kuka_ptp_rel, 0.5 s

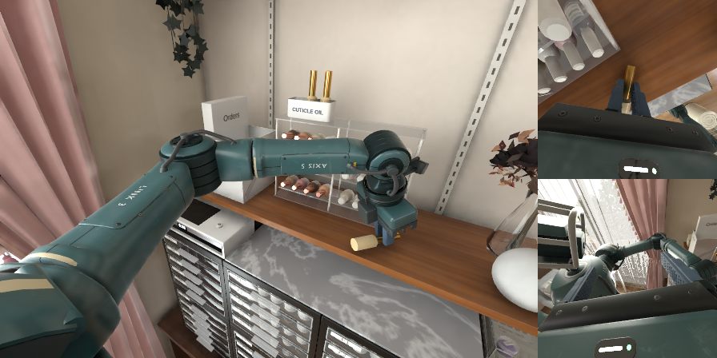R joints 81 29 -22 96 -42 85 -20, 333 -83 400, -37 91 -18, 93 38 -1, 110. L joints 95 26 -89 86 -99 77 18, 571 70 37, 33 -13 -93, -66 -74 -13, 15. Torso joints 450. Camera 106 50 372, 74 49 -46, 55 -83 0

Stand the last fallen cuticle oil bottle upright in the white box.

L: PTP_REL {A1 4.36, A2 5.35, A3 5.02, A4 4.77, A5 1.30, A6 -0.07, A7 0.10}
L: GRIP(0.2)
